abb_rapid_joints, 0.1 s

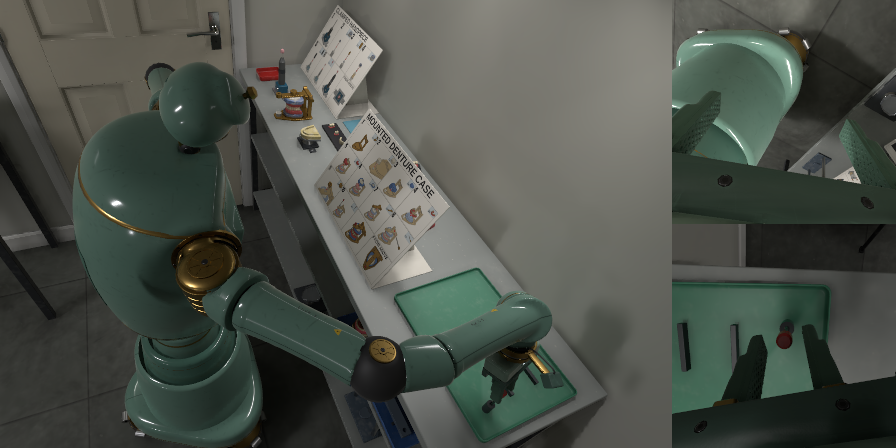R joints 111 57 -104 64 -131 103 50, 586 -539 952, 7 -28 -96, -96 -28 2, 34. L joints -18 85 -52 125 -155 33 -23, 113 339 650, -8 -26 -96, 96 24 -15, 110. Torso joints 260. Base. Camera 67 -682 1744, 33 60 -72, 92 -37 11
T_ROB_R: MoveAbsJ [110.7,56.5,-104.5,64.4,-131.2,102.6,50.2], vmax, fine, tool0;
T_ROB_R: g_MoveTo 33.7;
T_ROB_L: MoveAbsJ [-17.5,85.5,-51.7,125.4,-155.5,32.5,-22.7], vmax, fine, tool0;
T_ROB_L: g_MoveTo 110.0;
Set_torso [260.3];
Set_base [0.0,0.0,0.0];

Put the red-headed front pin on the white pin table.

T_ROB_R: MoveAbsJ [110.7,56.6,-104.3,64.3,-130.8,102.6,49.9], vmax, fine, tool0;
T_ROB_R: g_MoveTo 0.0;
Set_base [-0.1,-0.2,0.0];
